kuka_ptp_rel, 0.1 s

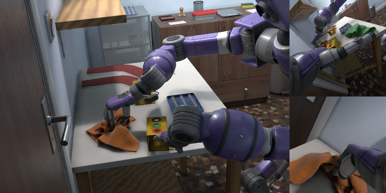R joints 115 50 -84 101 30 -71 78, 670 -241 817, 27 -8 -96, 92 -28 29, 7, tips 14 27 124, 22 48 125, 4 50 127, -12 53 120. L joints 106 25 -50 65 97 -92 -63, 597 83 838, -1 -6 -100, 16 99 -6, 63, tips 123 -19 41, 21 -42 64, 5 -153 102, -18 -145 97. Torso joints 262. Base. Camera 984 797 1432, -35 -83 -43, -90 43 -8

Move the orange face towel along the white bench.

R: GRIP(0.0)
R: SET_thumb({thumb_x -3.0, thumb_y -25.9, thumb_z 10.0})
R: SET_index({index_x 2.0, index_y 25.1, index_z 7.1})
R: SET_middle({middle_x 0.0, middle_y 20.0, middle_z 4.0})
R: SET_ring({ring_x 0.0, ring_y 9.0, ring_z 0.0})
